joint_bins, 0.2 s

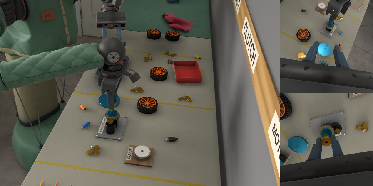R joints 85 50 -75 101 -91 101 -159, 799 -280 947, 0 0 -100, 49 -87 0, 24. L joints 103 29 -86 123 -112 67 60, 662 -130 1078, 52 -47 -72, -67 -75 0, 40. Torso joints 536. Camera 1427 -953 1646, -49 65 -58, 78 63 4

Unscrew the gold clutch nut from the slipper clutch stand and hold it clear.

128 128 128 128 128 128 124 45 128 128 128 128 128 128 128 93 128
